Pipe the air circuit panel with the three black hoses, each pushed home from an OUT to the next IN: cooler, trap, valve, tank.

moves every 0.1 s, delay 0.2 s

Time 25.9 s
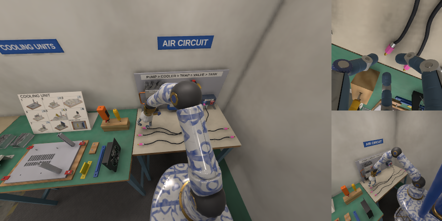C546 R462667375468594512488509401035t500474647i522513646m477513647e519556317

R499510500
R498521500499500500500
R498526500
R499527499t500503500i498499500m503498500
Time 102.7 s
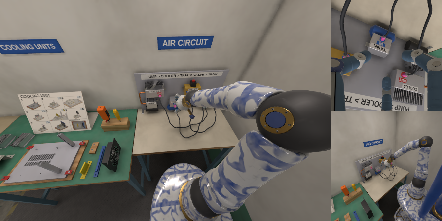C546 R525625382487577563401489494060t500462646i532519647m467519646e556536276

R501466483490498492500e515503490
R500476488491498494500e507502497
R500488495495499496500e502501501
R499496499e500500502
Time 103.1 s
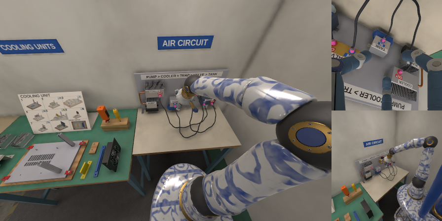C546 R526613376494585553400498492060t500462646i532519647m467519646e561537272

Re500500501
R500500500
hold
hold
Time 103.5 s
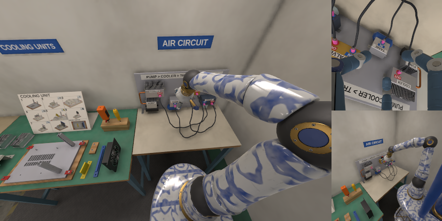C546 R526611375496586550400500492060t500462646i532519647m467519646e562537272

hold
hold
hold
hold
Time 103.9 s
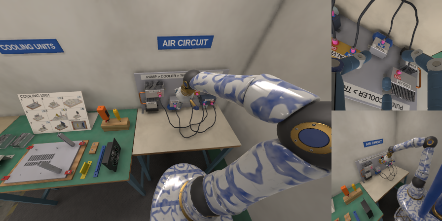C546 R526611375496586550400500492060t500462646i532519647m467519646e562537272

hold
hold
hold
hold
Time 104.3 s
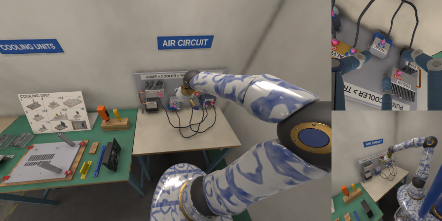C546 R526611375496586550400500492060t500462646i532519647m467519646e562537272

done
